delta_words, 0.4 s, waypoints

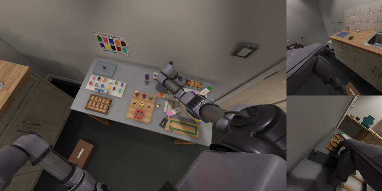R 271 880 448, 5 99 9, 97 -3 -25, 28, tips 15 17 109, 24 76 109, 5 43 74, -11 40 66, -27 38 59. L -526 552 -87, -38 91 18, 61 10 79, 96, tips 15 12 123, 26 -105 124, 5 -106 125, -16 -106 122, -40 -102 103. Base. Camera 887, 0 93 36, 100 0 0

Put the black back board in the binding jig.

R right 0 close 11t501507499i500492500m500500500r500500500l500500499 L right 0 B500500500
